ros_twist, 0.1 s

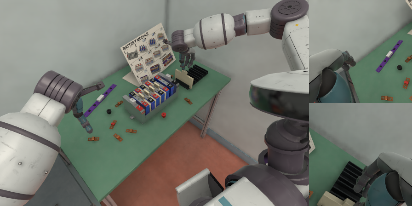R 812 -287 158, -1 0 -100, 26 -96 0, 21, tips 21 37 153, 34 79 155, 9 79 155. L 600 381 329, 1 0 -100, -99 -15 -1, 119, tips 21 36 139, 30 -151 139, 6 -151 140. Base. Camera 101 331 850, 58 -32 -75, -50 -87 -2

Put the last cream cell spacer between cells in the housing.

right_twist: {linear: {x: 0.001, y: 0.000, z: -0.059}, angular: {x: 0.00, y: 0.01, z: 0.04}}
right_gripper: {position: 0.021}
right_thumb: {thumb_x: 0.000, thumb_y: 0.000, thumb_z: 0.000}
right_index: {index_x: 0.000, index_y: 0.000, index_z: 0.000}
right_middle: {middle_x: 0.000, middle_y: 0.000, middle_z: 0.000}
left_twist: {linear: {x: 0.000, y: 0.000, z: 0.000}, angular: {x: 0.00, y: 0.00, z: 0.00}}
left_gripper: {position: 0.119}
left_thumb: {thumb_x: 0.000, thumb_y: 0.000, thumb_z: 0.000}
left_index: {index_x: 0.000, index_y: 0.000, index_z: 0.000}
left_middle: {middle_x: 0.000, middle_y: 0.000, middle_z: 0.000}
cmd_vel: {linear: {x: 0.000, y: 0.000}, angular: {z: 0.00}}
